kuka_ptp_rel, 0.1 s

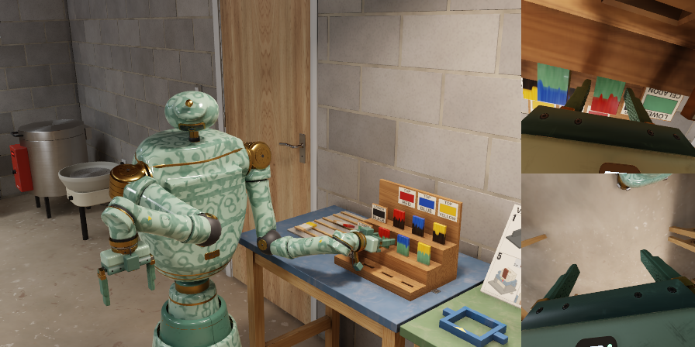R joints 79 -23 61 116 30 158 25, 407 -399 995, 0 0 -100, 0 100 0, 110. L joints 21 -4 18 97 -54 -88 94, 446 526 889, 3 98 -19, -100 3 -1, 60. Torso joints 291. Base. Camera 1594 -861 1663, -77 57 -29, 60 80 -3

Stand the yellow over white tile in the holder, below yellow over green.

R: PTP_REL {A1 0.01, A2 0.05, A3 0.04, A4 -0.02, A5 0.02, A6 0.00, A7 -0.03}
L: PTP_REL {A1 0.01, A2 -0.98, A3 -0.45, A4 1.19, A5 -0.20, A6 -0.77, A7 -0.83}
L: GRIP(63.0)
